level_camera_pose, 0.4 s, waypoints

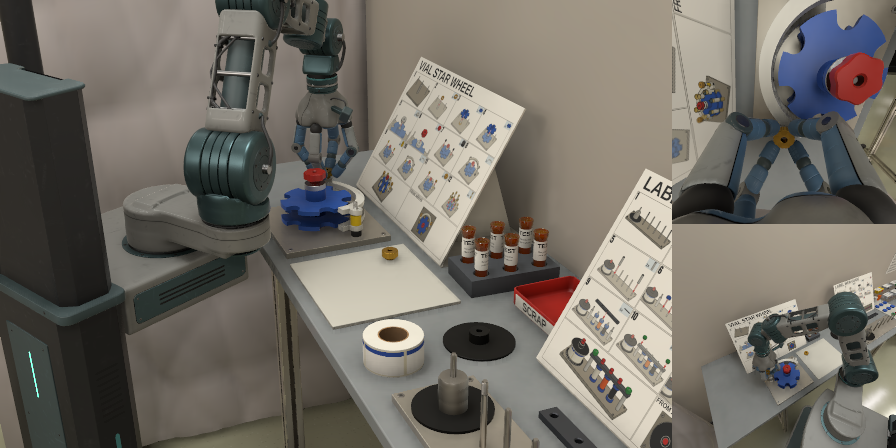R -41 601 1656, 0 100 0, -95 0 31, 23, tips 0 -21 157, 21 0 156, 0 21 157, -21 0 157. Base. Camera 687, -1 40 92, 100 4 0
R490650664500600500405500531023t500500500i500500500m500500500r500500500 B500500500

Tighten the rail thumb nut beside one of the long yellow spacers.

R490650664500600500470500595009t500507497i489500495m500487494r511500495
